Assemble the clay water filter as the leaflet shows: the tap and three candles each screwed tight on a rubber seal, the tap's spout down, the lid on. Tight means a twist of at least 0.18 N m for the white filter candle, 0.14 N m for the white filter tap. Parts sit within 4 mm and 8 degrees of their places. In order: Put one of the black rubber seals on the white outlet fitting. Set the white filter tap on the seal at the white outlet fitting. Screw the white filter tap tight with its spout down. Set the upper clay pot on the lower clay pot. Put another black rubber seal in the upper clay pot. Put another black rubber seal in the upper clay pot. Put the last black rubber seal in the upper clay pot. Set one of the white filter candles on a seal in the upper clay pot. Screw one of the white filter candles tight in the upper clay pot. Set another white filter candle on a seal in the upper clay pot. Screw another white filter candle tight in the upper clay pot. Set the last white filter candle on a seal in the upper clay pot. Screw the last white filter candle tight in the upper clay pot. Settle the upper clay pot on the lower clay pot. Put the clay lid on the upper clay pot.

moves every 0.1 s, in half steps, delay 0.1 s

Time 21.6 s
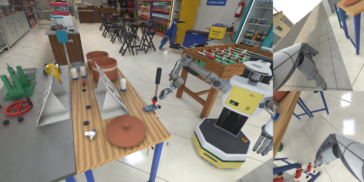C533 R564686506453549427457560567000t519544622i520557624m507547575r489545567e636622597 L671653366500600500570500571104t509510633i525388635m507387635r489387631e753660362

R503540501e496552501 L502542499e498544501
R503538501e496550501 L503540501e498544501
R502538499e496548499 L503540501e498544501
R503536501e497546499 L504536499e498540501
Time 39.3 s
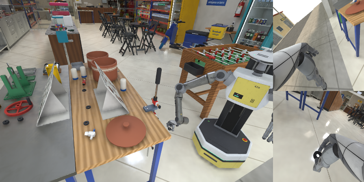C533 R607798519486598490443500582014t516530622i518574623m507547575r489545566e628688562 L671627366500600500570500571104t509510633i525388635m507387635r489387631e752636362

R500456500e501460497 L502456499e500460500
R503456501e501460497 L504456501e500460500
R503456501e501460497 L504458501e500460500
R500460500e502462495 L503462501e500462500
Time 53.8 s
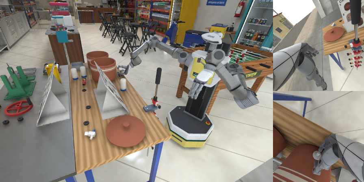C533 R457653586403497478497600499021t515523622i517574623m507547575r489545567e554591654 L596611427500600500570500571104t509510633i525388635m507387635r489387631e677619423

R554516525500500500500
R569516532501500497500i498514501
R578516533503500497500
R568510528501498497500i499509500
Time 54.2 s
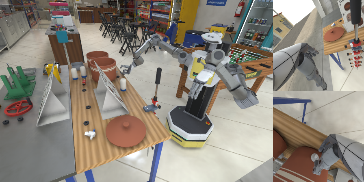C533 R466654590403498478498600499023t515523622i517578623m507547575r489545567e559586658 L596611427500600500570500571104t509510633i525388635m507387635r489387631e677619423

R547502519i499502500
R532496512502500499500i501493500m500500502r500499502
R517496506i501492500m500500504r500499503
R507498502i501493500r500499503
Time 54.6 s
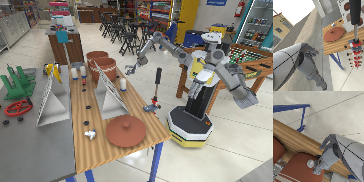C533 R476655595403500477500600500026t515523622i516585624m507547576r489544567e565580661 L595611427500600500570500571104t509510633i525388635m507387635r489387631e677619423

Rr500500502
Rm500500501r500500502
hold
Rm500500501
hold
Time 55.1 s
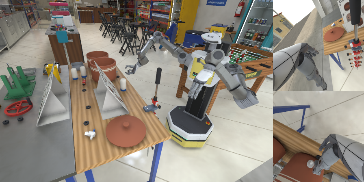C533 R477655595403500477500600500023t515523623i517578623m507547580r489544571e565580661 L595611427500600500570500571104t509510633i525388635m507387635r489387631e677619423

hold
R502496499506496498500t500497500i500503500
R501492497513492495500
R499486496526488489500
R497480492536482483500
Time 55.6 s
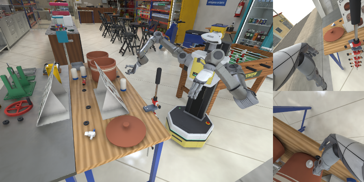C533 R477655595404505473503600508027t515521622i517580624m507547580r489544571e566580661 L595611427500600500570500571104t509510633i525388635m507387635r489387631e677619423

R493476488547476478500
R493474486553472476500
R492474484554470474500
R491474482556470473500
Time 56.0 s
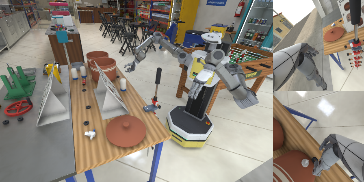C533 R476651592413532463514589544027t515521622i517581624m507547580r489544571e564581660 L595611427500600500570500571104t509510633i525388635m507387635r489387631e677619423

R490478478556470473500
R486484480557470475500e442546451
R484492478557470475500e436544436
R480496475557472475500e434546424
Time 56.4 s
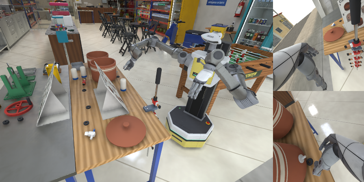C533 R473649588432565465515559580027t515520622i517581624m507547580r489544571e554589653 L595611427500600500570500571104t509510633i525388635m507387635r489387631e677619423

R478504474558472477500e437542416
R478506474558472477500
R480506475550476480500
R484506478541482485500
